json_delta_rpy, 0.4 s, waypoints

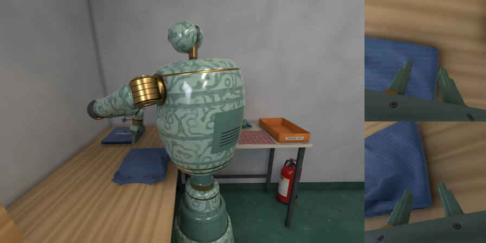R 370 -44 887, 33 57 -75, 76 -64 -15, 45. L 477 145 899, 15 18 -97, 67 -74 -3, 45. Base. Camera -549 527 1357, 76 -57 -31, -61 -79 -4

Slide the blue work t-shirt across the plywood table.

{"right": {"position": {"x": -4.9, "y": 12.3, "z": -32.0}, "rotation": {"roll": 0.1, "pitch": -1.8, "yaw": 0.0}}, "left": {"position": {"x": 8.4, "y": -24.8, "z": -42.6}, "rotation": {"roll": 12.3, "pitch": -3.5, "yaw": 6.7}}, "base": {"forward": 0.0, "left": 0.1, "turn_left": 0.0}}
